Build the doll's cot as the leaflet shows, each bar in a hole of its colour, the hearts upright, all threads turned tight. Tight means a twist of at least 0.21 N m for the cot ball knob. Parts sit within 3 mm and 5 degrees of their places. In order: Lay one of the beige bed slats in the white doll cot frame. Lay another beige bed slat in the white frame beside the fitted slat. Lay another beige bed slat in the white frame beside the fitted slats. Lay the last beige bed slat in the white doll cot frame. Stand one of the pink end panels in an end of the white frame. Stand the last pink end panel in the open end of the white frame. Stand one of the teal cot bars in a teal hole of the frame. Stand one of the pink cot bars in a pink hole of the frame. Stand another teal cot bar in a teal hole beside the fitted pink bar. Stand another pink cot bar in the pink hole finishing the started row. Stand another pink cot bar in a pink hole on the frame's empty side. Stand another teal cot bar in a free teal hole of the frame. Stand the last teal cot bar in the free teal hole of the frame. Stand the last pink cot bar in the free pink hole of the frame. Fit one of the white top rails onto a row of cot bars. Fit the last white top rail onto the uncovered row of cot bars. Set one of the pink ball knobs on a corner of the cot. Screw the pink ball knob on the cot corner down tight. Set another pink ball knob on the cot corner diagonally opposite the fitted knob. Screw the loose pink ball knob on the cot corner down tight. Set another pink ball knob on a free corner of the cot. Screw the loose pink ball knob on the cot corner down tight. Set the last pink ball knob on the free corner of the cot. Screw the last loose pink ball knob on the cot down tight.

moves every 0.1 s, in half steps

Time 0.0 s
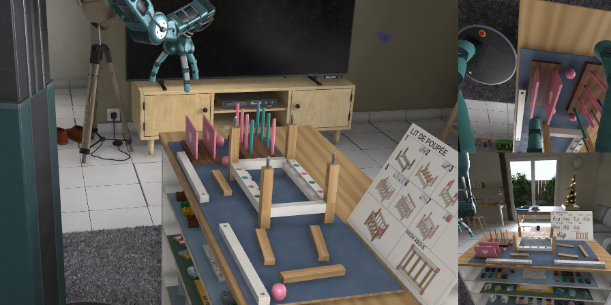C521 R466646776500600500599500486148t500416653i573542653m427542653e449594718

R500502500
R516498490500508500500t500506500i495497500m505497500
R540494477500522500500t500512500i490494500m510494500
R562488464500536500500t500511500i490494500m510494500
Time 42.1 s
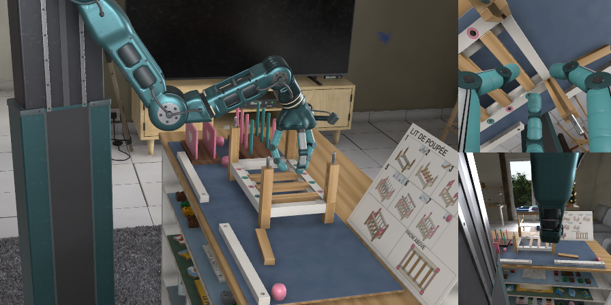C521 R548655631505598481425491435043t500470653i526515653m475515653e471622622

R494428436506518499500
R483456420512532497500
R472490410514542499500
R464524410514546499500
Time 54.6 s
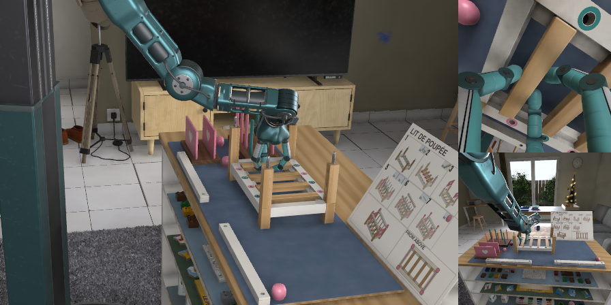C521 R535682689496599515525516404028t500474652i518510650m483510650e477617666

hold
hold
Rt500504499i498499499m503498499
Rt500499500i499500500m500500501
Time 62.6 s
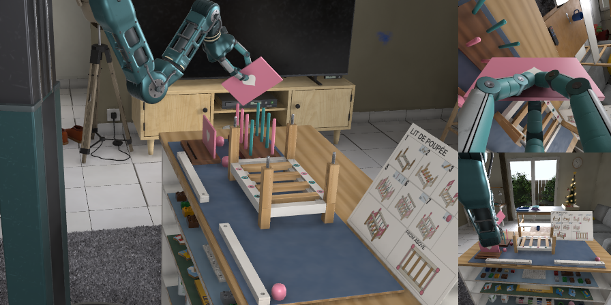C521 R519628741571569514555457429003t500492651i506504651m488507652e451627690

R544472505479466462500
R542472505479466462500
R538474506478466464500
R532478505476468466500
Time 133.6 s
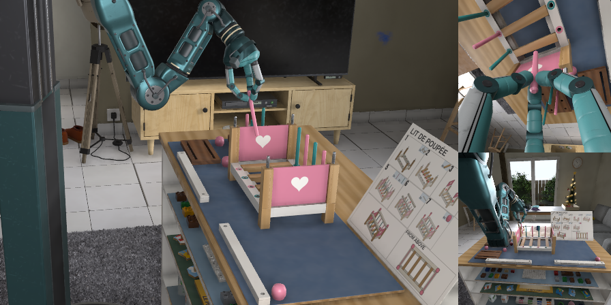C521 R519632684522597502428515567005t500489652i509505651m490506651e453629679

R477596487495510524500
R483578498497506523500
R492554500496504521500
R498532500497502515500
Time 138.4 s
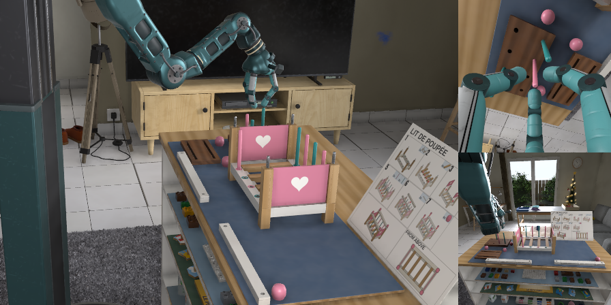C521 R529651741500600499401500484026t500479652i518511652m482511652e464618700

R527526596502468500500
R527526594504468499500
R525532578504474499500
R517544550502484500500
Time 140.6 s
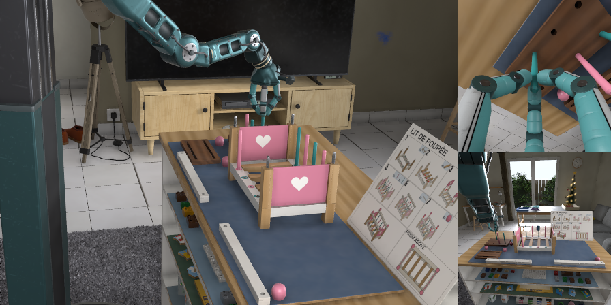C521 R535666764500600500409500458008t500487651i510506651m490506651e471607711

Rt500511496i488493494m512493494
R500494500
R500478500
R500470500
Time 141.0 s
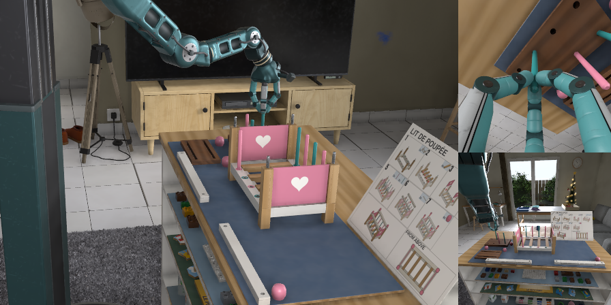C521 R535662764500600500409500458005t500489652i509505651m491505651e471607711

R502472500i489494494
R502480500
R500488500
R500496500
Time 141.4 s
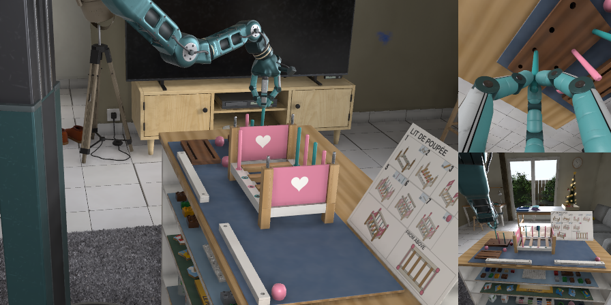C521 R535658764500600500409500458005t500489652i509505651m491505651e471607711

hold
hold
R499478488
R501450475500502500500
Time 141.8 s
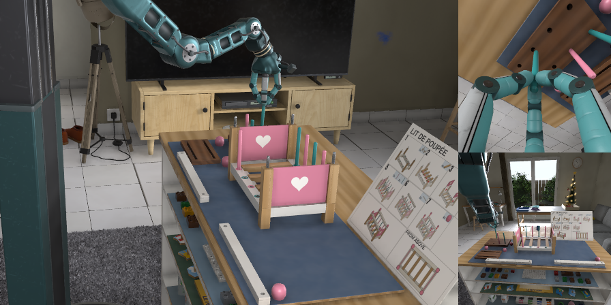C521 R535654762500600500409500458005t500489652i509505651m491505651e471608711

R500426463502504500500
R498410455502504498500
R497406447503506495500
R498412443506508490500
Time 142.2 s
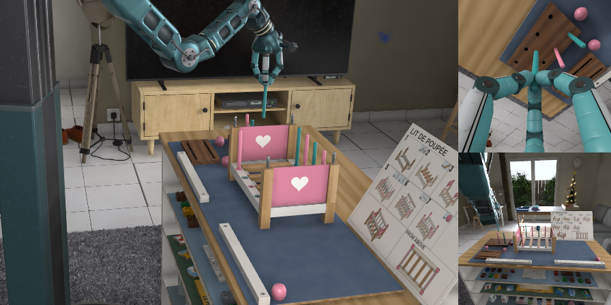C521 R535635752504600503407505462005t500489652i509505651m491505651e471610707

R499422431505516493500
R498434416500522500500
R500456406495530507500
R502474397492536510500
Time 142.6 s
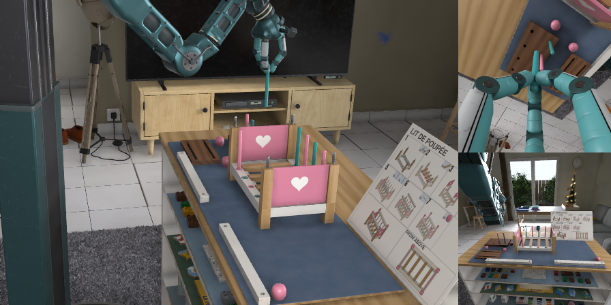C521 R535623736505600503403506476005t500489652i509505651m491505651e474611702

R501490393493542508500
R500502389497544505500
R498508390498544502500
R498508390498544498500
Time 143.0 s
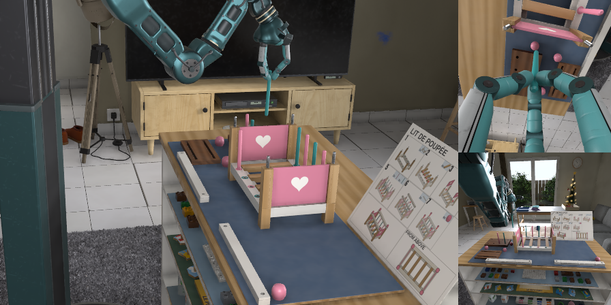C521 R534622710502600500401502512005t500489652i509505651m491505651e475614694

R497510392499542496500
R493518393501542494500
R484530399498538498500
R475544405497534503500
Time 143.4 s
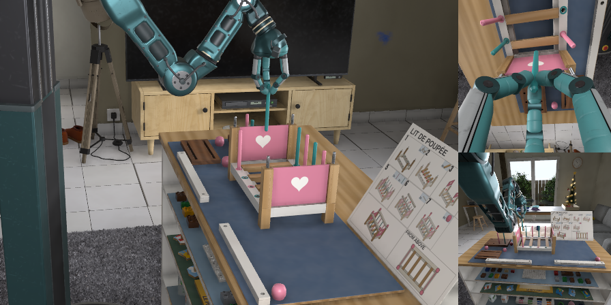C521 R533625689504600499408504538005t500489652i509505651m491505651e472619683

R466558419498528502500
R456570430498522502500
R452576439498516500500
R454574449500514498500
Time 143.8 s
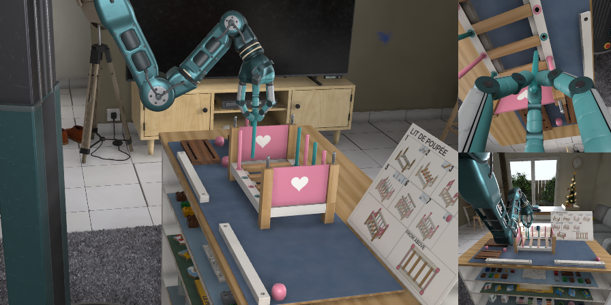C521 R522641672503600498416504555005t500489652i509505651m491505651e459627675

R468564464500510500500
R484548481
R494530493498502500500
R500514498
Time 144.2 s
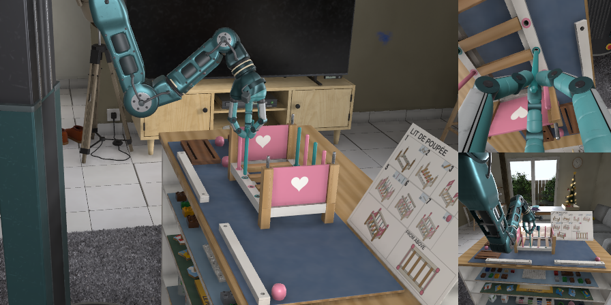C521 R519650668503600498419504558005t500489652i509505651m491505651e449631672

hold
hold
hold
hold
R500506500
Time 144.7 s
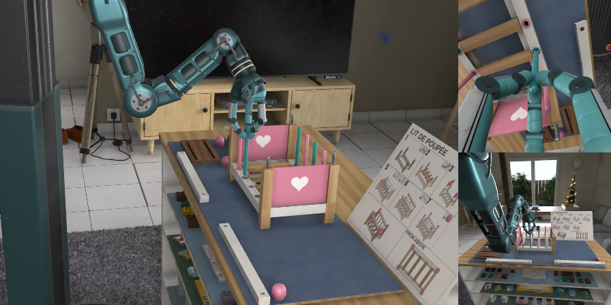C521 R519650668503600497419504558005t500489652i509505651m491505651e449631672

R500510500
R500510500
R500510500
R500512500
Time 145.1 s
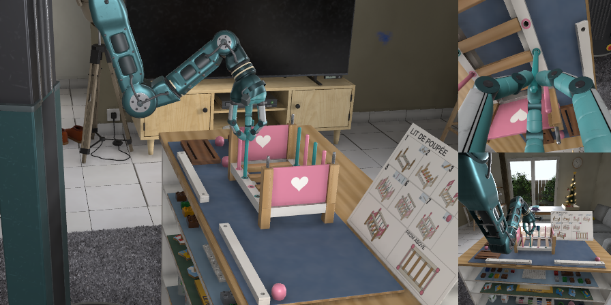C521 R519652668503600497419504558005t500489652i509505651m491505651e448631672

R500516500t500509495i489495494m511495494
R500522500i489495494m511495494
R500526500i489495494m511495494
R500520500i489495494m511495494
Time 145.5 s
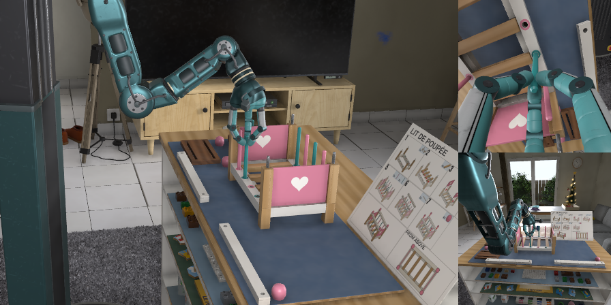C521 R519656668503600497419504558005t500489652i509505651m491505651e446632672

R500512500i489495494m511495494
R500506500i489495494m511495494
Ri489495494m511495494
Ri489495494m511495494
Ri489495494m511495494
Rt500507497i491496496m508496496
Rt500502499i497499499m503499499
Rt500499500i501500500m499500500
Rt500499500i501501500m499501500
Rt500498500i502501500m498501500
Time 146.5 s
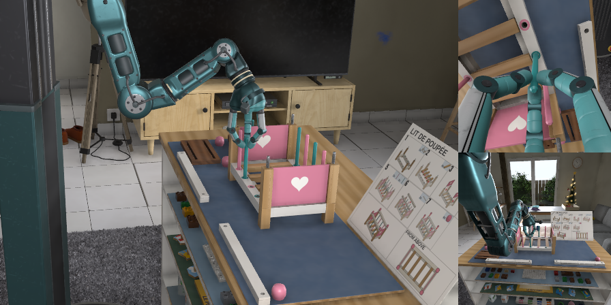C521 R519657668503600497419504558008t500488652i511506652m489506651e445632671

Rt500498500i502501500m498501500
Rt500494500i505503500m495503500
Rt500493500i506503500m494503500
Ri505503501m495503501
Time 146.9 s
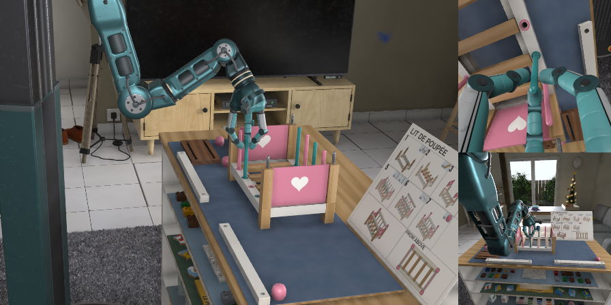C521 R519657668503600497419504558018t500482652i515509652m485509651e445632671

Rt500497500
R500498500i502501501m498501501
R500480502
R501458506500498500500
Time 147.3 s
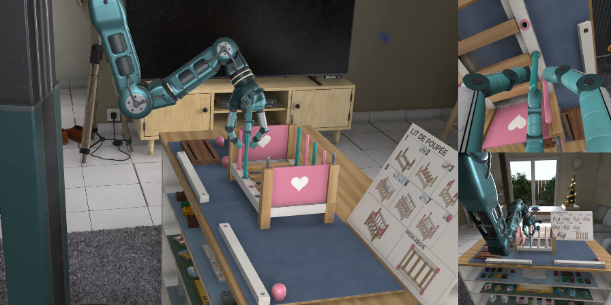C521 R519656668503600497419504558025t500479652i518510653m482510652e446632672

R509444531500488500500
R517442560500476502500
R512458585500472502500
R504480602500474502500
